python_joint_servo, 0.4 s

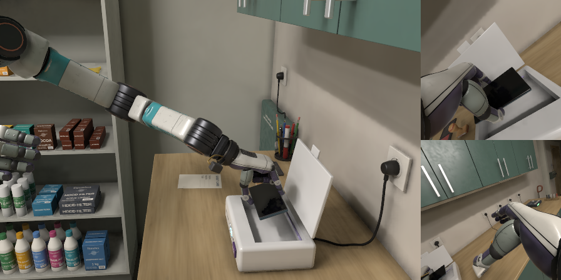R joints 22 15 -30 138 8 -67 82, 463 37 402, 39 83 -39, 91 -30 27, 93, tips 15 -10 122, 21 103 119, 4 105 123, -13 105 119, -28 101 98. L joints 18 56 -21 87 9 -60 68, 550 549 134, 21 21 -96, -68 -67 -30, 38, tips 15 -5 122, 15 -85 123, 7 -32 70, -8 -28 64, -17 -31 56. Torso joints 573. Camera 971 -171 592, -60 72 -35, 76 64 0
right.servo_j([0.392, 0.256, -0.530, 2.412, 0.141, -1.177, 1.432])
right.gripper.move(0.093)
right.move_thumb(0.015, -0.010, 0.122)
right.move_index(0.021, 0.103, 0.119)
right.move_middle(0.004, 0.105, 0.123)
right.move_ring(-0.013, 0.105, 0.119)
right.move_little(-0.028, 0.101, 0.098)
left.servo_j([0.315, 0.970, -0.362, 1.520, 0.151, -1.056, 1.188])
left.gripper.move(0.038)
left.move_thumb(0.015, -0.005, 0.122)
left.move_index(0.015, -0.085, 0.123)
left.move_middle(0.007, -0.032, 0.070)
left.move_ring(-0.008, -0.028, 0.064)
left.move_little(-0.017, -0.031, 0.056)
torso.move(0.573)

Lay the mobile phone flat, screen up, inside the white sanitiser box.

right.servo_j([0.391, 0.256, -0.530, 2.413, 0.141, -1.178, 1.432])
left.servo_j([0.462, 0.926, -0.403, 1.318, 0.369, -1.061, 0.979])
left.gripper.move(0.023)
left.move_thumb(0.016, -0.021, 0.121)
left.move_index(0.016, -0.073, 0.123)
left.move_little(-0.017, -0.031, 0.057)
